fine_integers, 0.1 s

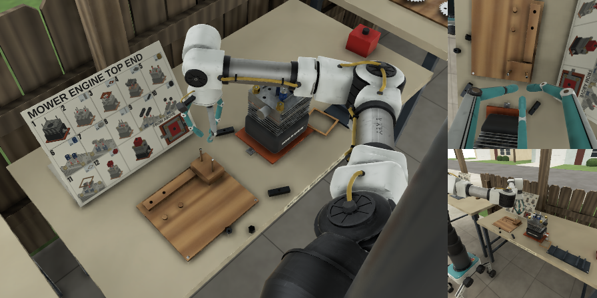R 517 -439 147, -1 0 -100, 87 -49 -1, 20, tips 0 -16 199, 14 8 199, -14 8 199. Base. Camera 8 103 1024, 40 -48 -79, -77 -64 0
51698,-43917,14703,-27081,-15858,124,1965,0,-1640,19925,1416,830,19894,-1375,792,19907,0,0,0

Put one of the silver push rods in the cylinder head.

52595,-41974,13368,-27178,-15683,-57,1992,0,-1661,19930,1384,861,19887,-1404,818,19918,12,-13,3
